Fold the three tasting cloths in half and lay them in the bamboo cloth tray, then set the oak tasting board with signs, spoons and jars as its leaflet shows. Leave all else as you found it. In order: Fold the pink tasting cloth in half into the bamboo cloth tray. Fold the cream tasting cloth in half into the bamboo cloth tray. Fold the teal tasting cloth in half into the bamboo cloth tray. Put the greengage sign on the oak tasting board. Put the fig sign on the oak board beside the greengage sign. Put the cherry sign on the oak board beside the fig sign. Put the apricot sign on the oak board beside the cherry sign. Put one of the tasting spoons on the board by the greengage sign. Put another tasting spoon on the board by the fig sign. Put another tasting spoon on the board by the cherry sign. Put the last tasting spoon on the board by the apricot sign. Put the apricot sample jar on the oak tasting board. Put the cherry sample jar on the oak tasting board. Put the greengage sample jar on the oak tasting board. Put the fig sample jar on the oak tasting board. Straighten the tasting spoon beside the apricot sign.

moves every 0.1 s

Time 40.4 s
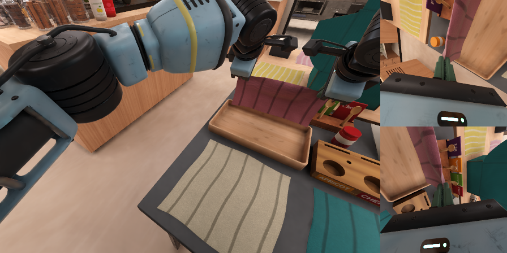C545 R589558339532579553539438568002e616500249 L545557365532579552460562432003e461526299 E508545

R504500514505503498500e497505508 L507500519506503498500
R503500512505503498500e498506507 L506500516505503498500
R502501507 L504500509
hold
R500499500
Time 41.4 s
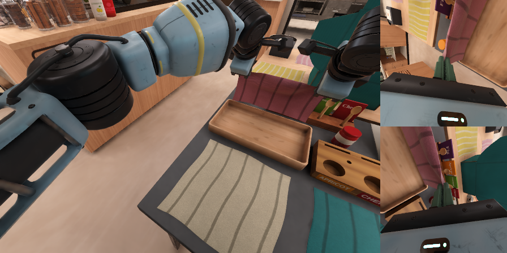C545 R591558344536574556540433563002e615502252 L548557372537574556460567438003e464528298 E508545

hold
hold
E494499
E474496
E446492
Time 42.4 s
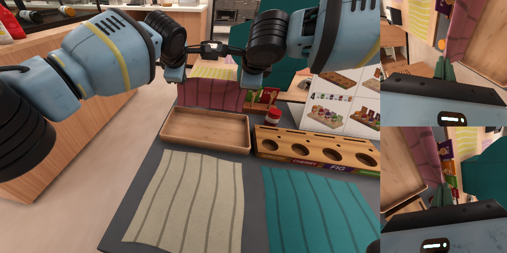C542 R543560369514574566515433573002e599503292 L492558379514574566485567427003e441529280 E487542

hold
hold
hold
hold
hold
hold
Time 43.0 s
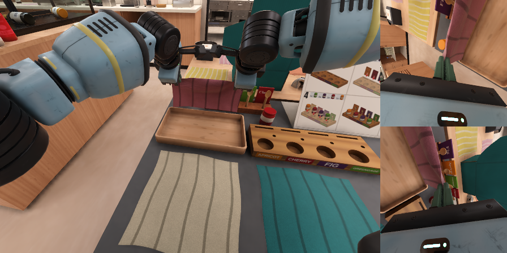C542 R541560369513574566513433573002e598504293 L490558379513574566486567427003e440529279 E486542

R501513499 L501513499
R502525498 L501525498
R501528498 L501528498
R500522497 L500522496
R499515494 L499514494
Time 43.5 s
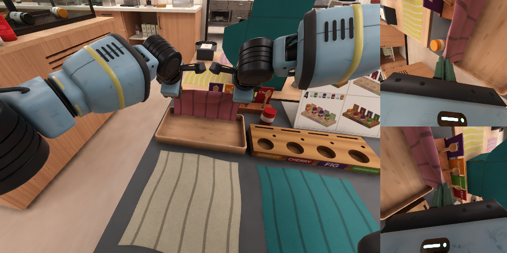C542 R541571368513574566513433573002e598507295 L490570377513574566487567427003e437534280 E486542

R498509491 L498509492
R498508489498500501500 L498508489498500501500e489498498
R498509488496500501500 L497509488496500501500
R497511486496500501500 L497510486496500501500
R497512485496500500500 L497512485496500501500
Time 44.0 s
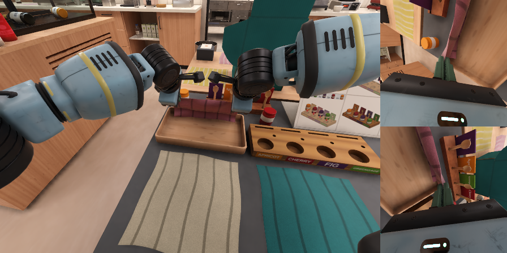C542 R540576361511577562514437576002e599508295 L489574371512577562486563424003e432534279 E486542

R497514483496500500500 L497514484496500501500
R497515483496500501500 L497515483496500500500
R497516483496500501500 L496516483496500500500
R497516483496500501500e501507503 L496516483495500501500
R497516483496500501500e501507503 L497516483495500501500
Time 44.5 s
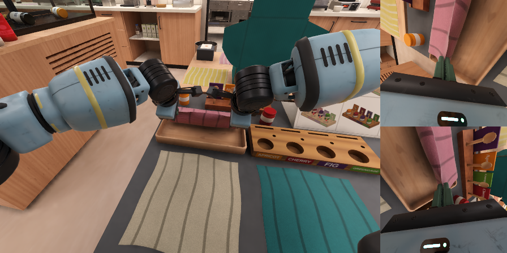C542 R538584352510582556515443580002e599510296 L487583362511582556485557419003e426537279 E486542

R497516484496500501500e500507503 L498516483496500501500
R497515484495500501500 L497516483496500501500
R497514484495500501500 L497514484496500501500
R498513486496500501500 L497513486496500501500
R498512487496500500500 L498511487495500501500
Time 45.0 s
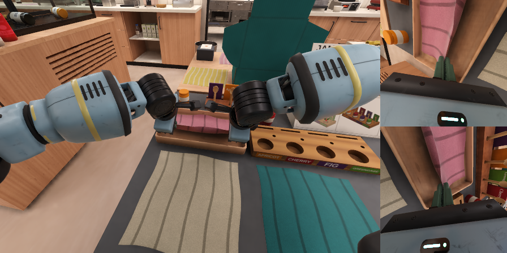C542 R536592344509586550516449585002e599513297 L485591354509586550484551415003e421540278 E486542

R498509489496500500500 L498509489495500500500
R498507491496500501500 L498507491496500500500
R499504495 L499504495
hold
hold
hold
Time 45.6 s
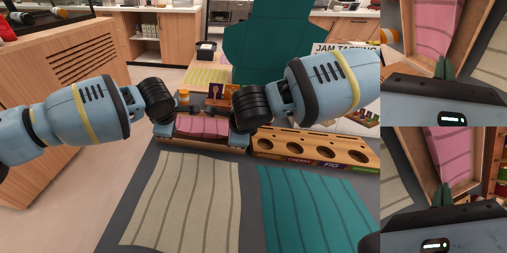C542 R536595341508588546516453587002e599514298 L485593350509588546484547413003e420541277 E486542

hold
R500500498500500500511 L500500498500500500511
R500500497500500500513 L499500497500500500513
L499499498
R499498498500500500504 L500498499500500500504
R499494496 L500494496
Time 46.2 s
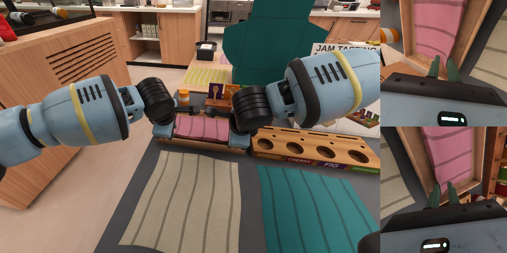C542 R536594340508588546516453587020e599513297 L485593349509588546484547413020e419541277 E486542

R499488493500500500504 L499488493500500500504e496489499
R498481489 L498482489
R498478486500500500505 L497478487500500500506
R498477487 L497477487
R498479488500500499505 L498478488500500500504
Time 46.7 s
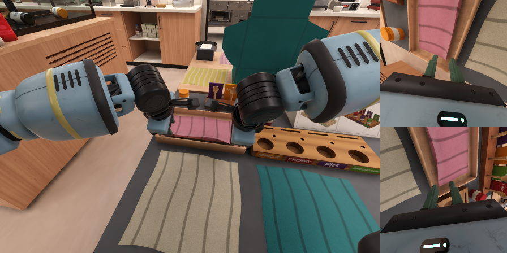C542 R535584334508588546516453587028e601508294 L484583344509588546484547413030e415534276 E486542

R498479489 L498479489
R497481489 L498481489
R499488493 L499488493
hold
hold
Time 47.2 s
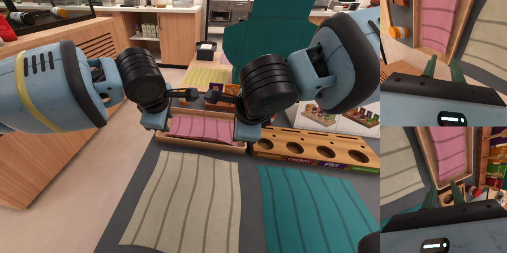C542 R534577330509588546516453587033e601503292 L483575339509588546484547413033e412530274 E486542

hold
hold
R497505487495500501503e501504502 L497505488495500501503
R495510475491500502506e501506503 L495510476491500502506
R494511471490500502500 L494511471489500502500
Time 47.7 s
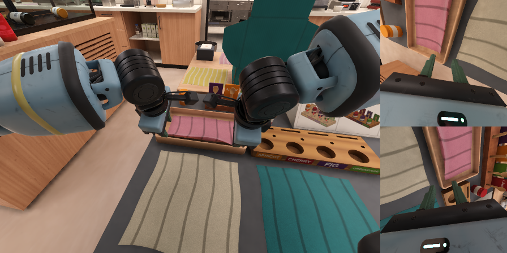C542 R533579325508591540517459590039e601505292 L482578335508591540483541410039e411530274 E486542

R494511471489500502500 L494511471489500502500
R494511470489500502500 L494511472489500502500e493501497
R494511470489500502505 L494511471489500502505e493501497
R494511470489500502500 L494511471489500502500e495501498
R494511471489500502503 L494511471489500502503
